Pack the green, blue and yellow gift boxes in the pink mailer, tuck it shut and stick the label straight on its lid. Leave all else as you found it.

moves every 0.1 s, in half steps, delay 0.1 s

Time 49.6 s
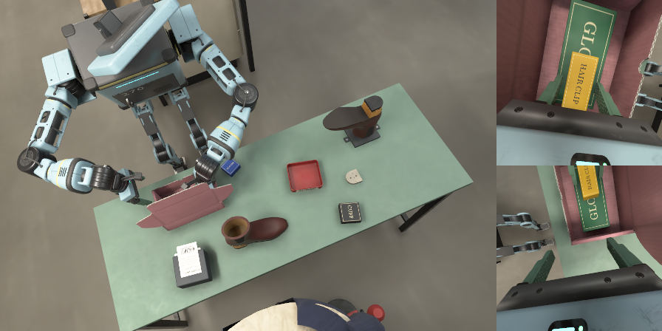C565 R373811365532594513539500408092e283774382 L417839370466593485461501592060e469788448

R497420456503500497460 L507420512502496500530
R497414446501500496473 L520428526502490500500
R497424437501500496500 L536452544502484499500
R498442427501500496500 L553484559500478498500
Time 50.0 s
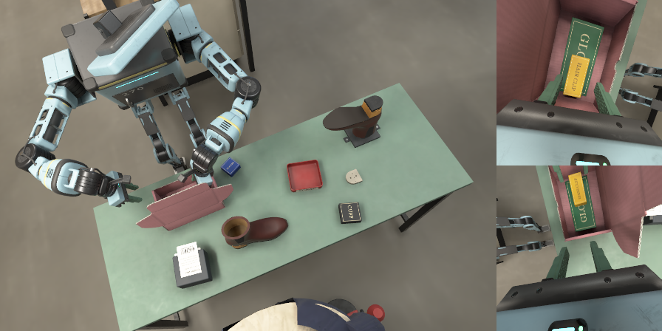C565 R372795356535593514539500408036e287767381 L420823373466593484458500591060e474780450

R500458418501502496500 L563506568500474498500
R500488419501502496500 L569524571502472499500
R500516426501500496500 L569528569502472499500e554500582
R498540442 L570530567502474499500
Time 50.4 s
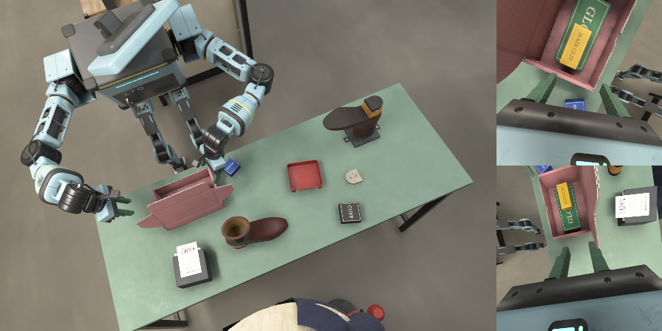C565 R372786339538591516539500408036e298761380 L432823387471593479441501581090e486780465

R497544462499500498500 L569528563502474499500
R497530481 L560526555502478499500
L548518539502484499500
L528510521500490498500
